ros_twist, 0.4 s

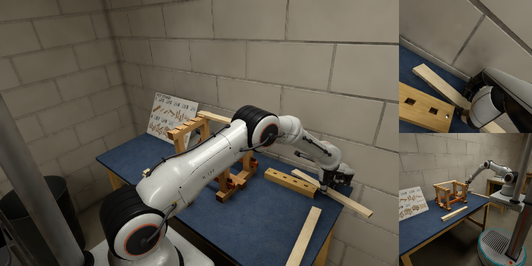R 861 -167 23, 0 0 -100, 99 -14 0, 30, tips 23 45 175, 33 97 177, 9 95 178, -14 58 82, -31 58 75. Base. Camera -75 -380 804, 60 64 -47, 69 -72 -10

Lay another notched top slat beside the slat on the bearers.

twist: {linear: {x: -0.015, y: 0.033, z: 0.152}, angular: {x: 0.01, y: -0.02, z: 0.02}}
gripper: {position: 0.015}
thumb: {thumb_x: -0.003, thumb_y: 0.000, thumb_z: 0.000}
index: {index_x: 0.000, index_y: 0.000, index_z: 0.000}
middle: {middle_x: 0.000, middle_y: 0.000, middle_z: 0.000}
ring: {ring_x: 0.001, ring_y: 0.004, ring_z: -0.001}
little: {little_x: -0.001, little_y: 0.002, little_z: -0.001}
cmd_vel: {linear: {x: 0.000, y: 0.000}, angular: {z: 0.000}}
